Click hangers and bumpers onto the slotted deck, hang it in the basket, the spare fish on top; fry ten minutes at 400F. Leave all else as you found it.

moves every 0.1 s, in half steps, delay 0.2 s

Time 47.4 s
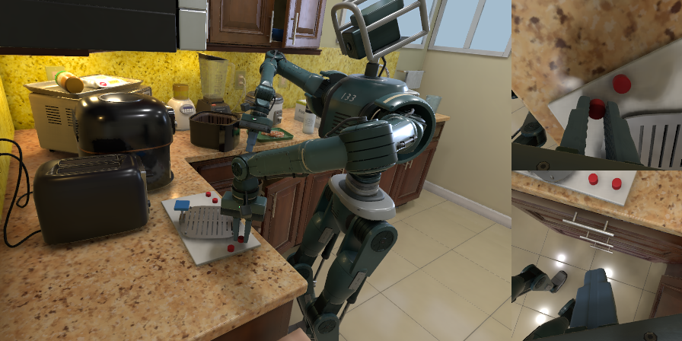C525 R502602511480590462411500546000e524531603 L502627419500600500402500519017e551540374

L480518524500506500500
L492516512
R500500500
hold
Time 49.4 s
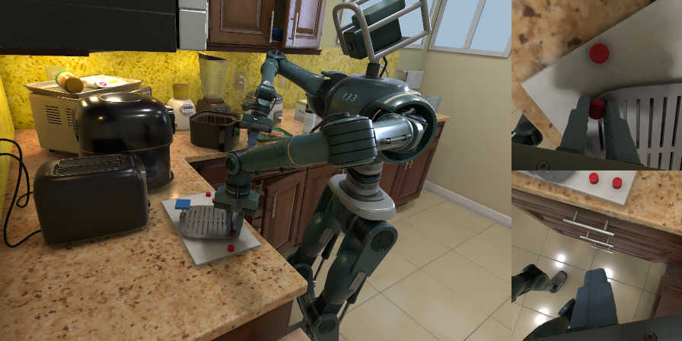C525 R503602511480590461411500546000e524531603 L496631426497600500403497523017e545542379

L504522499
L500510498
L498502498
L498498498
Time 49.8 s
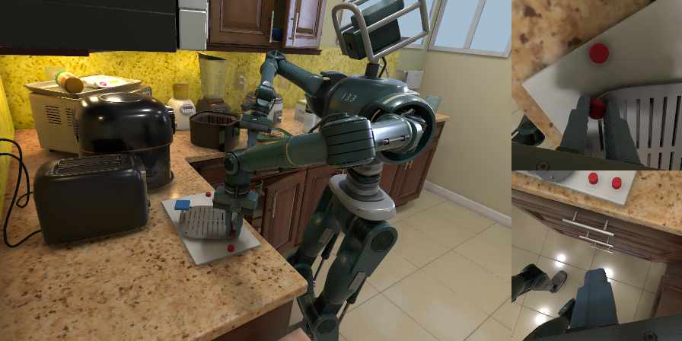C525 R502602511480590462411500546000e524531603 L496631426500600500403500523017e545542380

L498496498
L498494500
hold
hold
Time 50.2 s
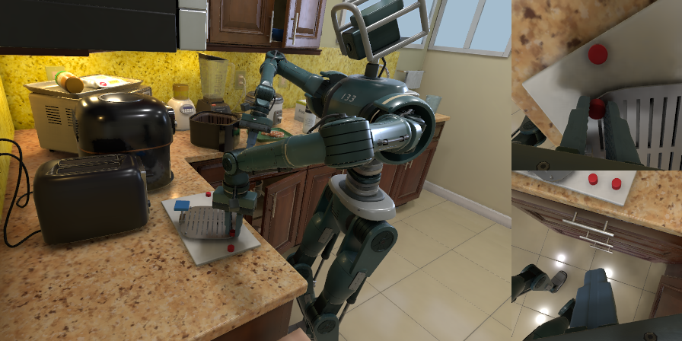C525 R502602511480590462411500546000e524531603 L496631426500600500403501523017e545542380

hold
L500502500502502502514
L500504500
hold
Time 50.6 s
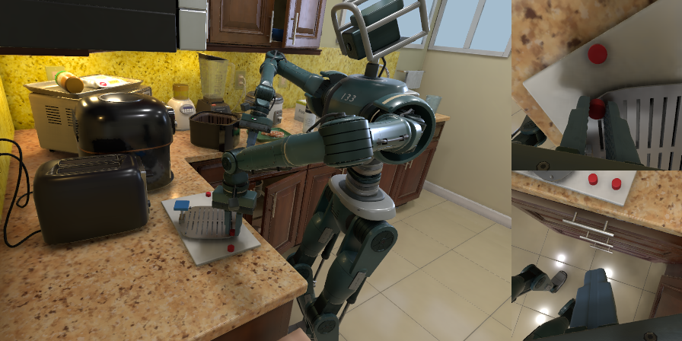C525 R502602511480590462411500546000e524531603 L496631426501600500403501524020e544542380

hold
hold
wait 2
L501478492500498500500
L501460482
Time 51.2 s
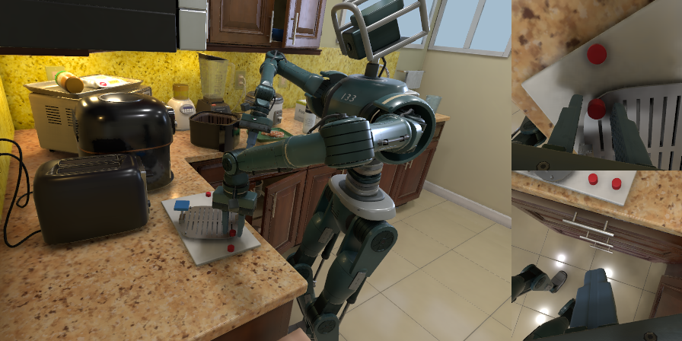C525 R502602511480590462411500546000e524531603 L496631426500600500403500524031e545542380

L499466460500498500500
L497486442500496500500e529488478
L498502443e525494481
L498508458500496500500e516504487
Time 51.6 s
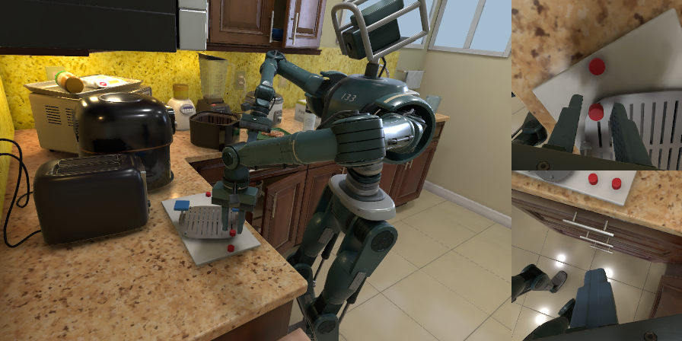C525 R502602511480590462411500546000e524531603 L496625418500600500402500522031e550539376

L498508478e505506495
Le498504500
L500500500
hold
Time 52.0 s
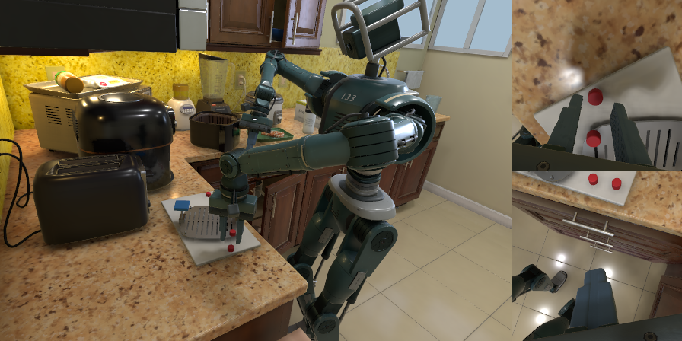C525 R502602511480590462411500546000e524531603 L495626412500600501402500520031e552540374

L502504500
L500518500
L502534502
L502538502
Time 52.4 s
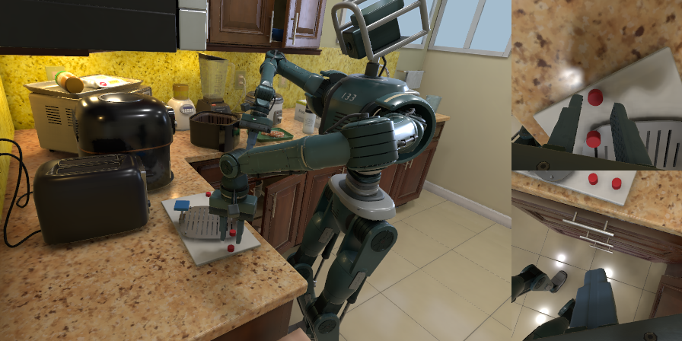C525 R502602511480590462411500546000e524531603 L495627412500600500402500520031e552541374

L500530500
L500518500
hold
hold
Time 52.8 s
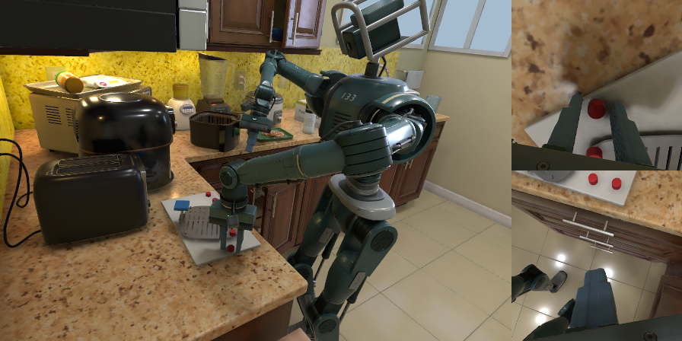C525 R502602511480590462411500546000e524531603 L496634412500600500402500520031e550544374

hold
hold
hold
L498498500
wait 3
L500500500498500500469
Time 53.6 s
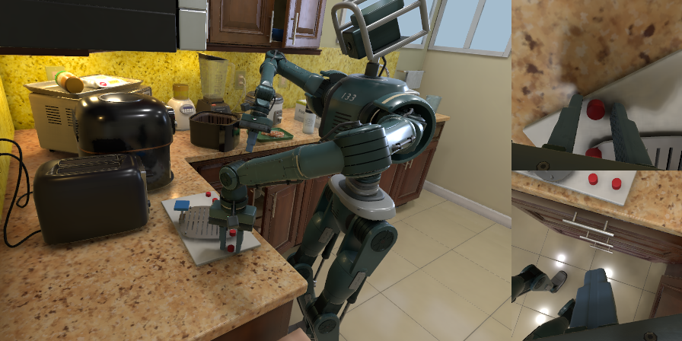C525 R502602511480590462411500546000e524531603 L496634413500600500402500520031e550544375

hold
hold
hold
hold
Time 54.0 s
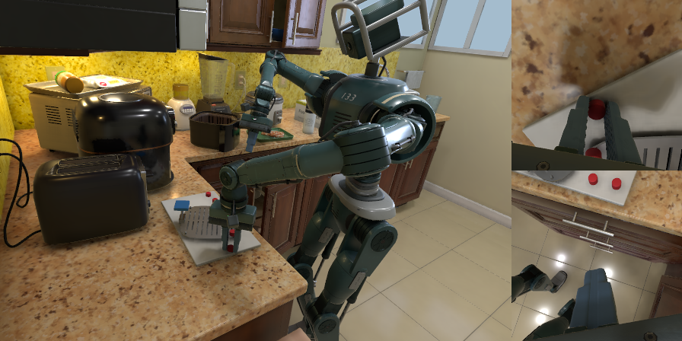C525 R502602511480590462411500546000e524531603 L496634413500600500402500520017e550543375

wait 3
L498472502
L489446504
L458452514
L429476525502498498500
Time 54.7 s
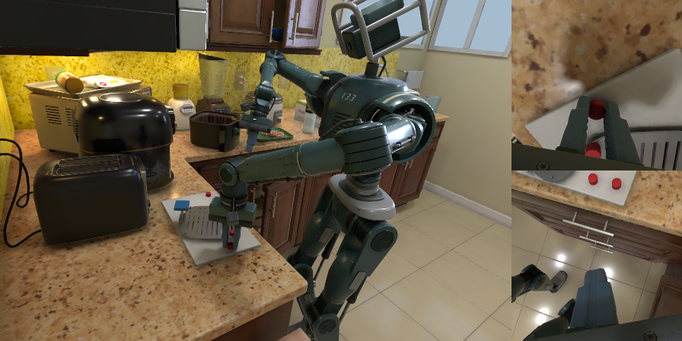C525 R502602511480590462411500546000e524531603 L494628413499600500402499520017e551541374

L412492532
L412500532
L416502530
L422504527498498502500
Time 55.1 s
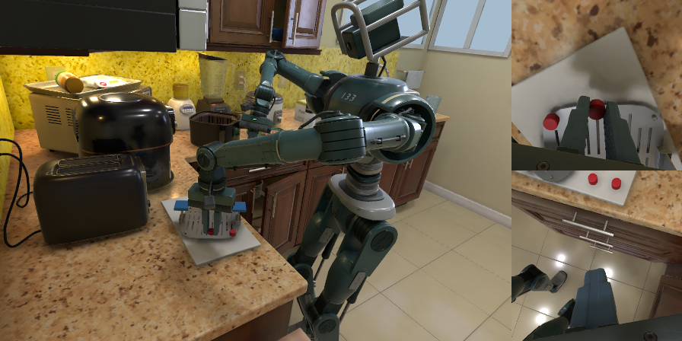C525 R502602511480590462411500546000e524531603 L477625419501600500402501519017e539543385

L441514521
L462520513
L483514505500500502500
hold
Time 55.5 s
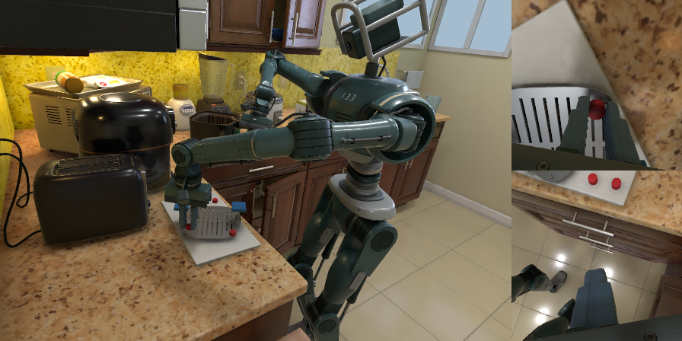C525 R502602511480590462411500546000e524531603 L464628423501600500402501518017e530548397

L500500500
hold
hold
L498502498
L497504496
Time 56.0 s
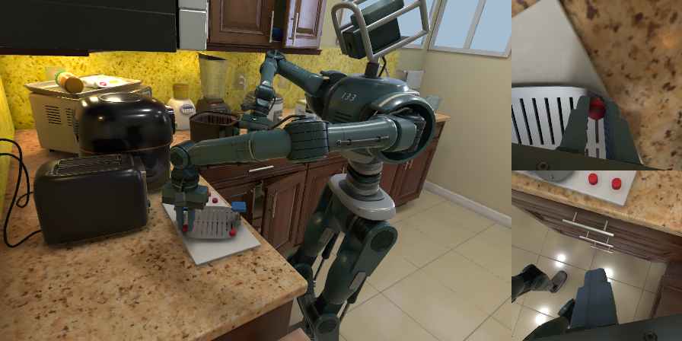C525 R502602511480590462411500546000e524531603 L464628424500600500402500518017e530549398

L498506498
L498508500
L500510500
L502510500
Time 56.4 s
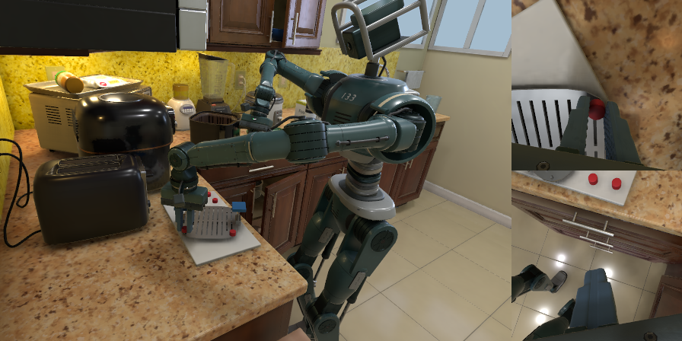C525 R502602511480590462411500546000e524531603 L463629423500600500402500518017e530550398

L502512500
L502518500
L502516500
L504524499
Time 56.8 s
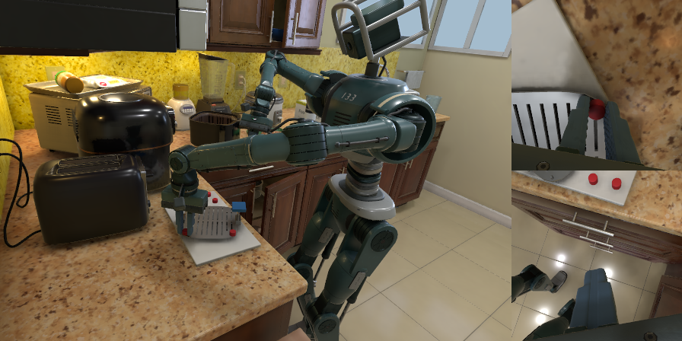C525 R502602511480590462411500546000e524531603 L463631423500600500402500518017e530551398

L506530499
L506536499
L508542499e497516505
L510546500e497516505
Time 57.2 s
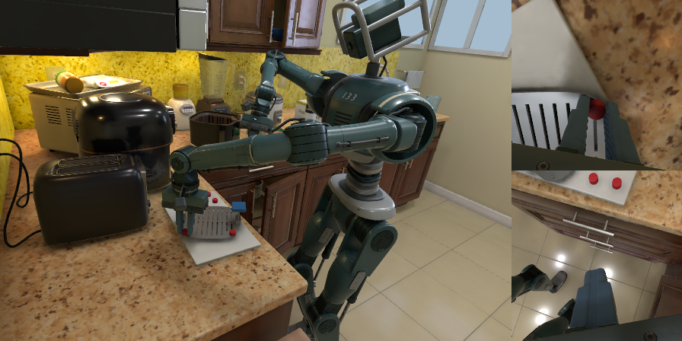C525 R502602511480590461411500546000e524531603 L463631423498600500402498518017e530551398

L510548500e500518502
Le498520502
hold
hold
L506534501
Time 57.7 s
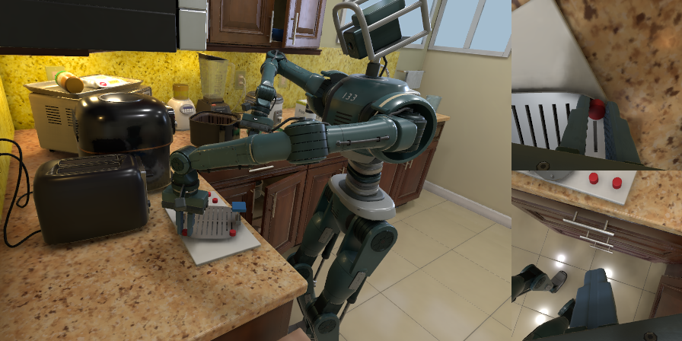C525 R502602511480590461411500546000e524531603 L463631423498600500402499518017e529550399

L504520499
L502510500
L500502500
L500498500
L498494500
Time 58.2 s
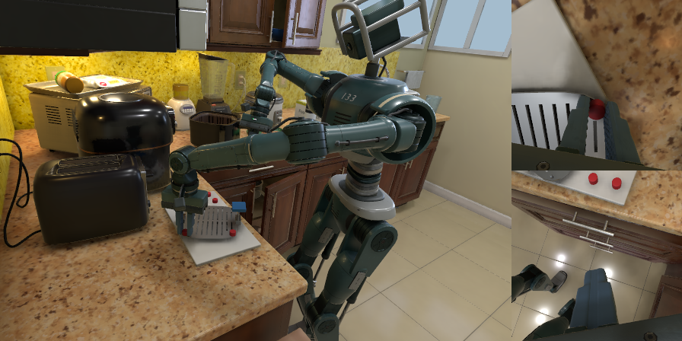C525 R502602511480590462411500546000e524531603 L463631423499600499402500518017e529550399

hold
hold
hold
hold
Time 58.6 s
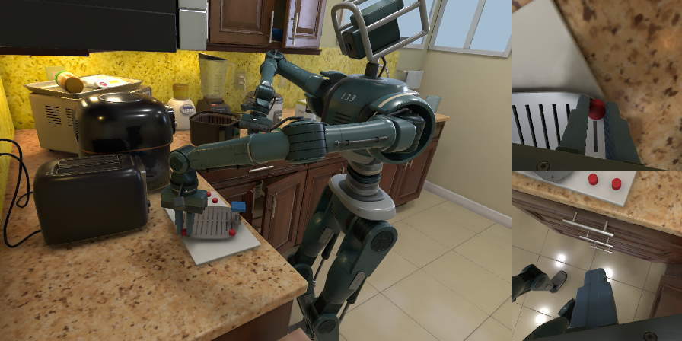C525 R502602511480590462411500546000e524531603 L463631423499600499402500518017e529550399

L502500500502500500514
L502504500
hold
hold
